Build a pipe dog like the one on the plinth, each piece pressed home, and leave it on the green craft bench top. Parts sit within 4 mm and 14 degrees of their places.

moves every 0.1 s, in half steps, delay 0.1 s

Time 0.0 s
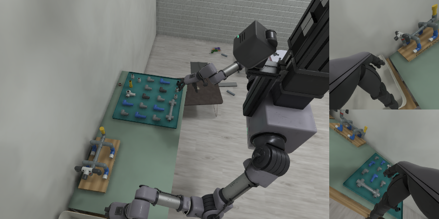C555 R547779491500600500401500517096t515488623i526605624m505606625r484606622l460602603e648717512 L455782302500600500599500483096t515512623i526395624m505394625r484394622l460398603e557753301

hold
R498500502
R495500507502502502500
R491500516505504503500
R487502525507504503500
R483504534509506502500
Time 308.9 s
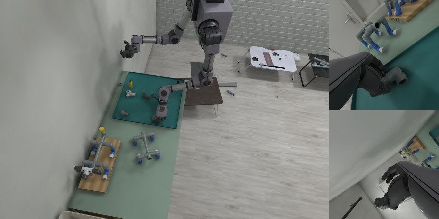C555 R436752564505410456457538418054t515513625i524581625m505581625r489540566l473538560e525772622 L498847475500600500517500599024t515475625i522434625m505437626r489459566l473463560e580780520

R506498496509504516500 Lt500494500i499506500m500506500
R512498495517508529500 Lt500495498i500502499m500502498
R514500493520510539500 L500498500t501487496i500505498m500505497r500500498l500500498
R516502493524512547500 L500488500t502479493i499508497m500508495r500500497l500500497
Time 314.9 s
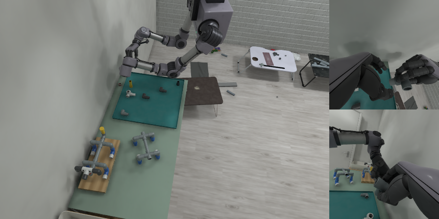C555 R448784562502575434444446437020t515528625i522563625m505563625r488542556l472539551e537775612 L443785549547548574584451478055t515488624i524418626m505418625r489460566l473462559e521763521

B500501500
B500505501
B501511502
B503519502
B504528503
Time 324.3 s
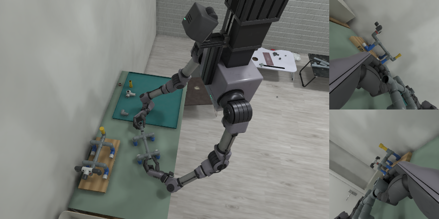C555 R467828446529493404404499471020t515528625i522563625m505562625r488543555l472540550e531775506 L485828386472500596596501528021t515473624i522437626m505438625r489460560l473462555e580777366

R504500489501500496500
R508500479501498494500
R507500475t504522493 Lt502485496i499509497m500505498r500499499l500499498
R506500479
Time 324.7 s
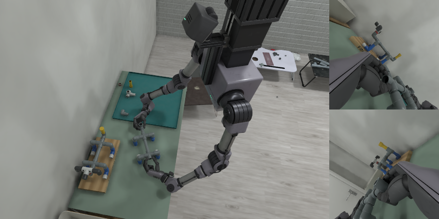C555 R468828443529493405404502471020t515528625i522563625m505562625r488543555l472540550e534776505 L485828387472500596596501528021t515473624i522437626m505438625r488459557l473461553e580777366

R504500487
R503500492
hold
hold
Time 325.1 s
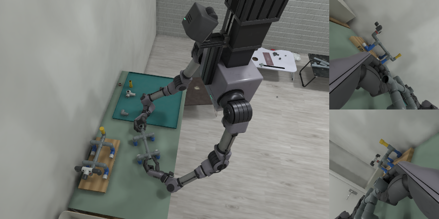C555 R469828440529493405404502471020t516528625i522563625m505562625r488543555l472540550e535776504 L485828386472500596596501528021t515473624i522437626m505438625r488458557l472461551e580777366

R501500496t502526491i499486495m500488495r500500501l500500501 L499500504t502481494i499512496m500507497r500499500l500499500
R501500492t504540481i498478491m500481490 L499500508t504469488i499517493m500513494
R504500491t506547475i498474489m500478488 L498500510t505460481i498523490m500518491
R504500489t506548474m500477488 L498500512t506456477i498525489m500520490
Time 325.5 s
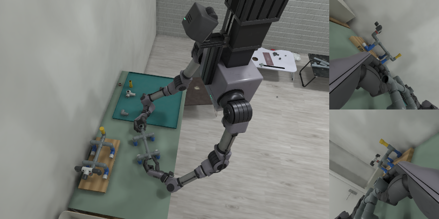C555 R469828440529493405404502471019t516528624i522563625m505562625r488543556l472540551e535776504 L485828387472500596596500528019t515473624i522437625m505438624r488457557l472460551e580777366

Lt507454475i498526488m500521489r500500499
R504498489m500477487 L496500511
hold
hold
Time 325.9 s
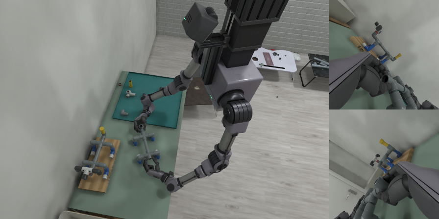C555 R469828440529494404404502471019t516529624i522563625m505562625r488543556l472540551e535776504 L485828387471500596596500529019t515472624i522437625m505438625r488457556l472460551e580777366

R505500485 L496500513
R505500483 L495500517
R506498477 L494500523
R509498473498500502500 L493500527
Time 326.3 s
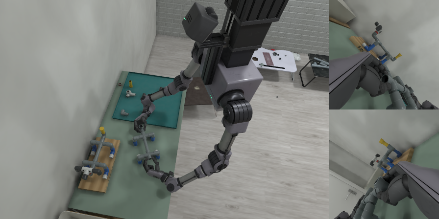C555 R469828440529494404404502471019t516529624i522563625m505562625r488543556l472540551e535776503 L484828387471500596596500529019t515472624i522438625m505438624r488457556l472460551e580777366

R509498471 L492500531
R510498469 L492500533
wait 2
R509498473 L493500529
R508498479 L494500523
R504498489 L498500514
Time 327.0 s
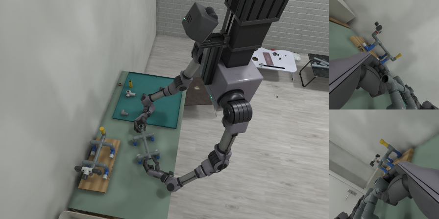C555 R469828439528494404404502472019t516529624i522563625m505562624r488543556l472540551e535776503 L484828387471500596596500529019t515472624i522438625m505438624r488457556l472460551e580777366

R503498496 L499500506
R500498502 L500500500
R499498504 L503500496
Lt506457478i498525490m500520489
R499500504 Lt505464484i498521493m500517492l500500499
